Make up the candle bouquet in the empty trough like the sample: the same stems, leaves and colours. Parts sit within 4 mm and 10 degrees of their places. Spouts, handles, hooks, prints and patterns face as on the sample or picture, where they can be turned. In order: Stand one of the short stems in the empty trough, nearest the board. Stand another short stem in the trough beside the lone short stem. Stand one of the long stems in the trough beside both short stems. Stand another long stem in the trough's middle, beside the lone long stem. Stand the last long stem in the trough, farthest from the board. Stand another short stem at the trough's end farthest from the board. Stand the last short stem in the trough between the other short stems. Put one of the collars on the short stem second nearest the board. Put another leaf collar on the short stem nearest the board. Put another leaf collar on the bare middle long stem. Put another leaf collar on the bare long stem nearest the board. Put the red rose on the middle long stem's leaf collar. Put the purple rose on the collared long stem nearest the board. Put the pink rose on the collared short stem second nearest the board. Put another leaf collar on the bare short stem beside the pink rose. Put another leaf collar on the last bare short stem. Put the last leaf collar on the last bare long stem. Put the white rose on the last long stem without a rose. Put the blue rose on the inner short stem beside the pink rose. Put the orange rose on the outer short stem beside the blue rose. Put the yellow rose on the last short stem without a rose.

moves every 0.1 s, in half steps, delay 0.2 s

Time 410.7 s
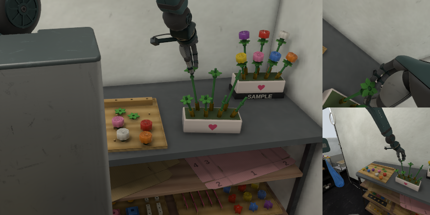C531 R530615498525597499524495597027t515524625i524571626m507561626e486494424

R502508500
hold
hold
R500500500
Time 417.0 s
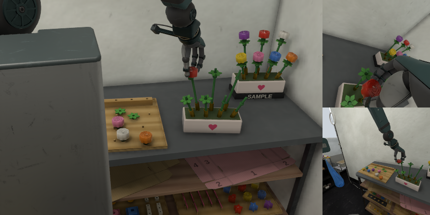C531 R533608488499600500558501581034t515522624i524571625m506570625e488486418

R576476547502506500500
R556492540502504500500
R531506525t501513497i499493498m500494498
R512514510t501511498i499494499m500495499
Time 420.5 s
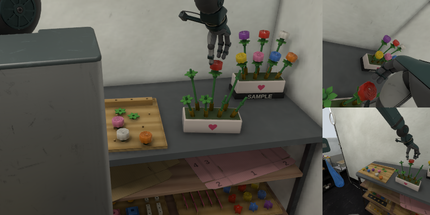C531 R547602497500600500561500580050t515514624i524579625m506580625e491490418

R393520483500486500500
R393532483498486500500
R395540483498486500500
R395544483500484500500
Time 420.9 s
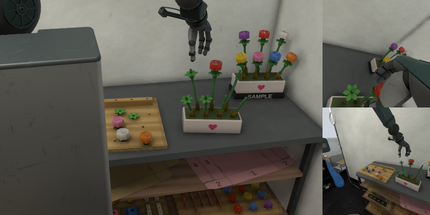C531 R528602494500600501554499584050t515514624i524579625m506580625e483483419

R396546485500484500500
R396548485500484500500
R396550485498484502500
R397552484498482500500
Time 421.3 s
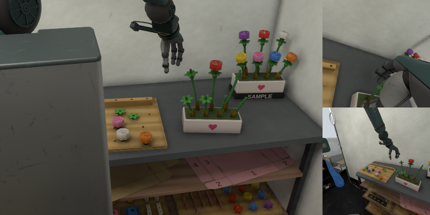C531 R507611491500600501544499590050t515514624i524579625m506580625e476484423

R397552484500482500500
R397552484500482500500
R397554484500482500500
R399556484500480500500
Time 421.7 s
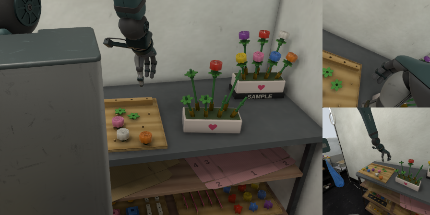C531 R486622487500600500532500595050t515514624i524579625m506580625e469488429

R400556486500480500500
R401558484500480500500
R401560484500480500500
R406562485500480500500
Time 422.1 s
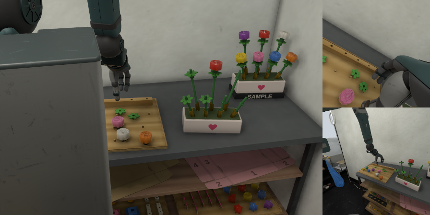C531 R466633484500600500518500598050t515514624i524579625m506580625e459496435

R416558487500482502500
R433552490500486502500
R458540493
R479528498500496500500
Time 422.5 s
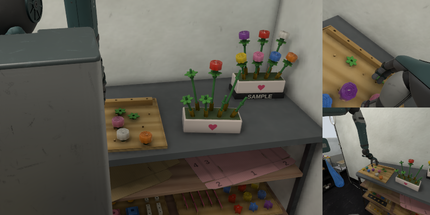C531 R448646481500600500505500600050t515514624i524579625m506580625e449507440

R494514499
hold
hold
hold
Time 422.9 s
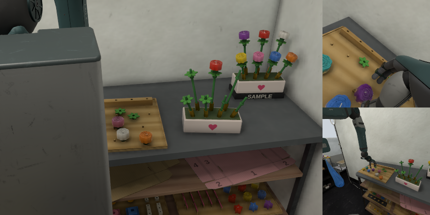C531 R444651481500600500502500600050t515514624i524579625m506580625e447511441

R498518500
R498534500
R498538500
R500530500t500505500i500495500m500495500
R500520498
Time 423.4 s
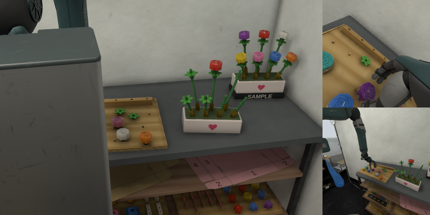C531 R444655481500600500502500600050t515514624i524579625m506580625e447516442

Rt500505500i500495500m500495500
R500502500t500504500i500495500m500495500
Rt500504500i500495500m500495500
Rt500504500i500495500m500495500
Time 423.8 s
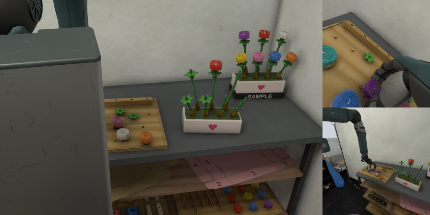C531 R444659481500600500502500600040t515519625i524574625m506574625e447518442

Rt500499500i500498500m501500500
Rt500506499i500498500m500498499
Rt501513497i499496499m500495498
Rt501517496i499493498m500492497
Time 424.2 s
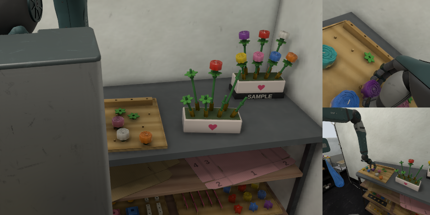C531 R444659481500600500502500600037t515520625i524571626m507572626e447519442

hold
R500496500t501515497i499491498m500492498
R502482502
R507464503
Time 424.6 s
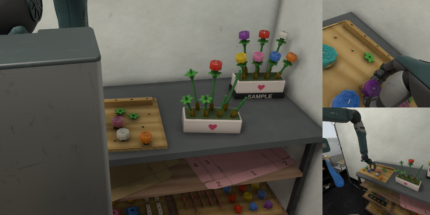C531 R444659481500600500502500600033t515522624i524571625m507571625e447518442

R528448507500504498500
R551440511502508498500
R570436516501512496500
R583434519501512496500
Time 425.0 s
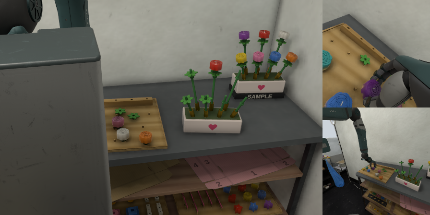C531 R448651482501600500504500600033t515522624i524570625m507571625e451509440

R589434518501512494500
R591436520503510493500
R593440519501510492500
R595440521501508492500
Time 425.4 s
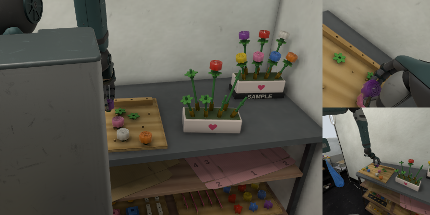C531 R465637485504600501512498599033t515522624i524570625m507571625e460498436

R595440521501508492500
R595440521501508492500
R595442521501508492500
R595444521501508492500
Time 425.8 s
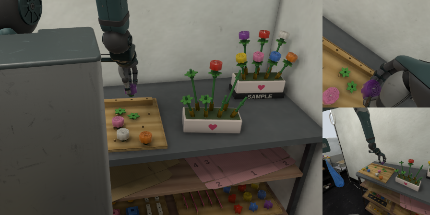C531 R484625489510600501518497598033t515522624i524570625m507571625e469490429

R595444521501508492500t502516497m499492498
R597446521501506492500
R597448521501506492500
R597452521501508494500
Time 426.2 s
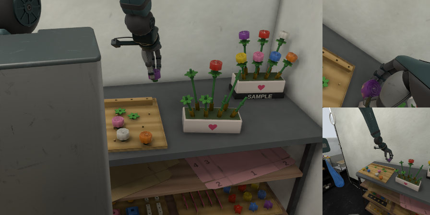C531 R503613494515599501523495597033t515522624i524570625m506571625e476485424

R589464518499508496500
R574480513499506496500
R546498508
R521510502502502498500
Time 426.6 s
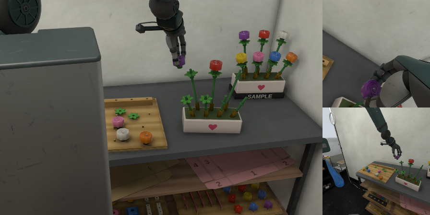C531 R522605498519598500528495596033t515522624i524570625m506570625e481485421

R506512499
hold
R502500500
hold
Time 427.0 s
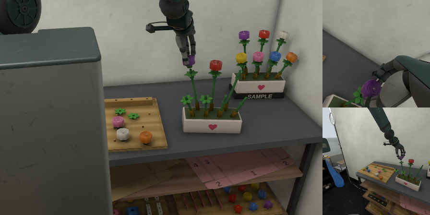C531 R526606499520598500529494596033t515522624i524570625m506570625e483487422

hold
R500504500
R502506500498498500500
R502510500
R502510500
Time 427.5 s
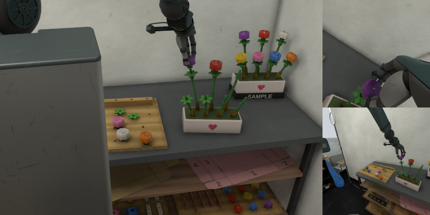C531 R526607498520598500529494596033t515522624i524570625m506570625e483488422

R502512500500500500500
R504510499
R506512499500502500500
R506514501
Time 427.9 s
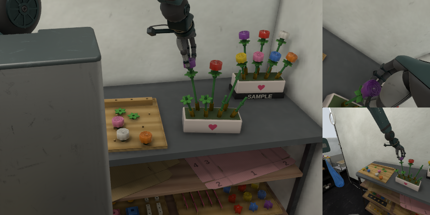C531 R527609498520598499529495596033t515522624i524570625m506570625e484489423

R506518501
R504518499
R502516498
hold
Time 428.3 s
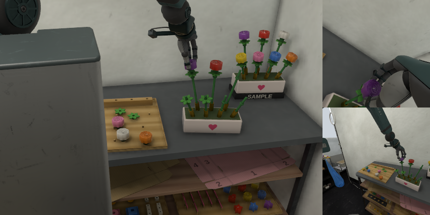C531 R528610499520598499529495595033t515522624i524570625m506570625e485491423

hold
hold
hold
hold
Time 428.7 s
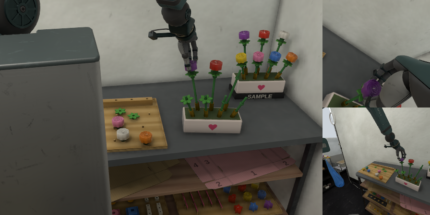C531 R528611498521598500529494595033t515522624i524570625m506570625e485491423

hold
hold
hold
Rt500516496
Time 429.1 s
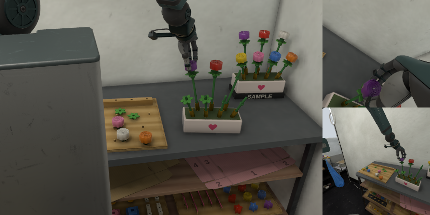C531 R528611498521598500529494595033t515522624i524570625m506570625e485491423

hold
hold
hold
hold
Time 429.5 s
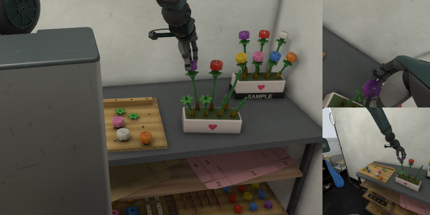C531 R528611498521598500529494595033t515522624i524570625m506570625e485491423

hold
hold
hold
hold
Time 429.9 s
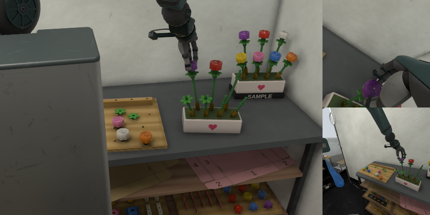C531 R528611498521598500529494595033t515522624i524570625m506570625e485491423

hold
hold
hold
hold
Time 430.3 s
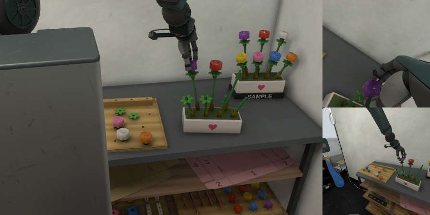C531 R528611498521598500529494595033t515522624i524570625m506570625e485491423

hold
hold
hold
hold
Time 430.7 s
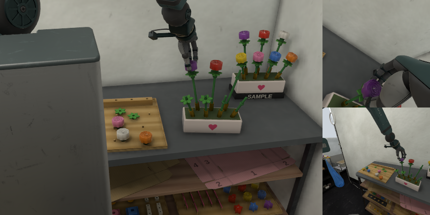C531 R528611498521598500529494595033t515522624i524570625m506570625e485491423

hold
hold
hold
hold
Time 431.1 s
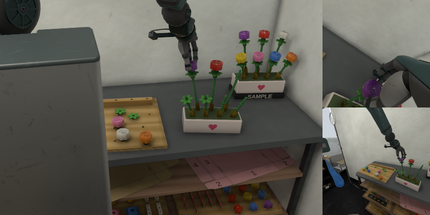C531 R528611498521598500529494595033t515522624i524570625m506570625e485491423

hold
hold
hold
hold
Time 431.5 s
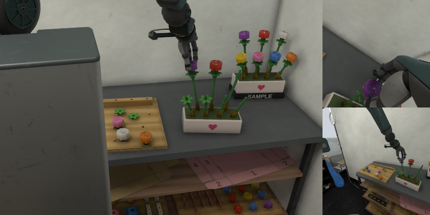C531 R528611498521598500529494595033t515522624i524570625m506570625e485491423

hold
hold
hold
hold
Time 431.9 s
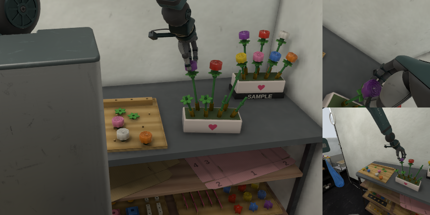C531 R528611498521598500529494595033t515522624i524570625m506570625e485491423

hold
hold
hold
hold
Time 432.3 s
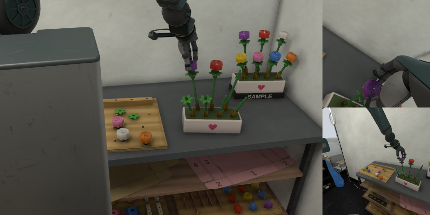C531 R528611498521598500529494595033t515522624i524570625m506570625e485491423

hold
hold
R500506500t501513497i499493498m501494498
R500502500t501506499i500497499m500497499
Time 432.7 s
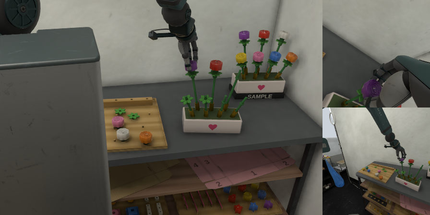C531 R528611498521598500529494595033t515522624i524570625m506570625e485491423

Rt500499500i500501500m500501500
R498502500t500498500i500503500m499503500
Rt500496500i500505500m500505500
R498498500t500494500i500508500m500508500
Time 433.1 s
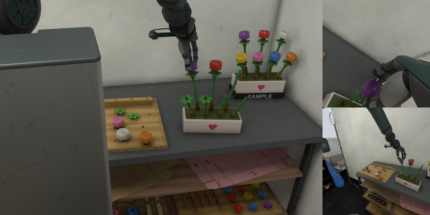C531 R528611498520598499529495595036t515520624i524571625m506571625e485491423

R496482499i500506500m501506500
R490466500500498500500
R472472503500496500500
R453492509500496502500m500501500
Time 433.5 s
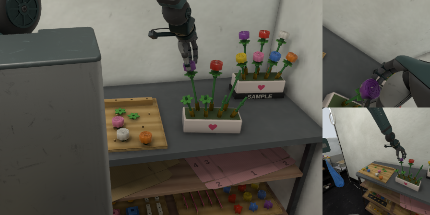C531 R528609498520598499529495596049t515515624i524579625m506579625e484488422

R426522509501494506500
R408544509501494508500
R398560500499494508500
R399564494500494510500
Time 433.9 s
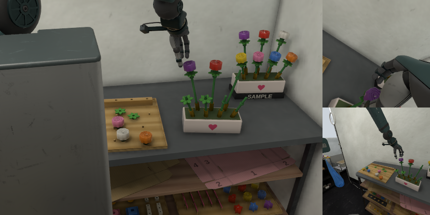C531 R516609500518598500526495597050t515514624i524579625m506580625e478488425

R402568489500496510500
R405570483500498512500
R406570477500498512500
R407572470500498510500
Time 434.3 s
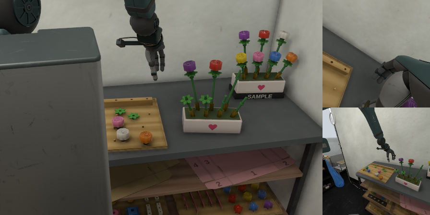C531 R496623499511599501522496597050t515514624i524579625m506580625e472494431

R412574465500496510500
R418574462498496509500
R430570462498498509500
R443564466499498506500
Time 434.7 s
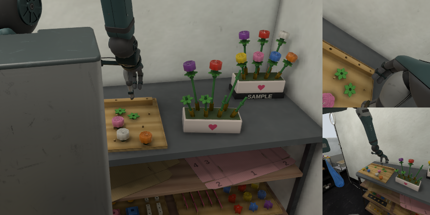C531 R478638492504600501521498598050t515514624i524579625m506580625e465503436

R463550478
R484534491
R495516497
hold
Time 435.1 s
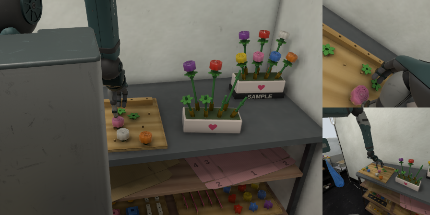C531 R468649487500600500520500598050t515514624i524579625m506580625e462511439

R498498500500500500500
hold
R500500502
hold
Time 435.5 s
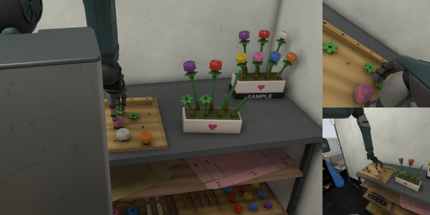C531 R467651486500600500520500598050t515514624i524579625m506580625e462512440

R500510500
R500526500
R500538500
R500536500
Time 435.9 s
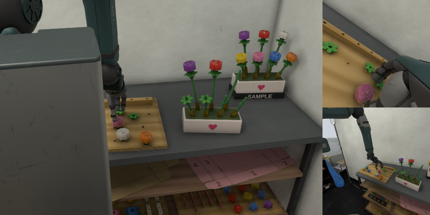C531 R467653486500600500520500598050t515514624i524579625m506580625e462514440

R500526500t500505500i500495500m500495500
R500512500
R500504500t500505500i500495500m500495500
Rt500504500i500496500m500495500
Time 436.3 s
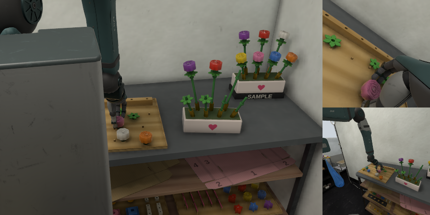C531 R467659486500600500520500598043t515517624i524576625m506576625e462520441

Rt500504500i500496500m500495500
Rt500504500i500496500m500495500
R500500500t500499500i500501500m500498500
Rt501505499i499499500
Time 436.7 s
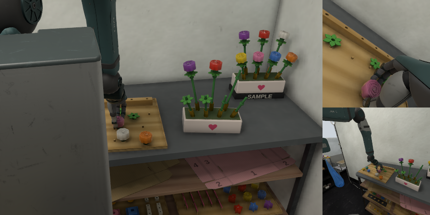C531 R467659487500600500520500598036t515520624i524571625m506571625e462520441

Rt501512497i499496499m500496498
Rt501514497i499494499m500495498
Rm500494498
R502490500t500512498i499493499m500493498
R502472498
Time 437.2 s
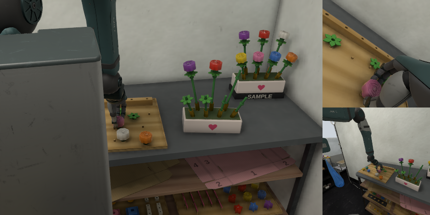C531 R467659487500600500520500598034t516523624i524572625m506571625e462520441

R519454490502504500500t500513498
R545444478504512499500t501514497m500493498
R571440469506520501500
R589440465508524501500t501515497i499493499m500492498
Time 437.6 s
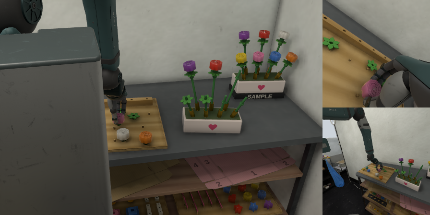C531 R470652485500600501521499598034t515522624i524571625m506571625e465512439

R600442467510526498500
R605444473512526498500
R605446477512526498500
R609448482512526498500
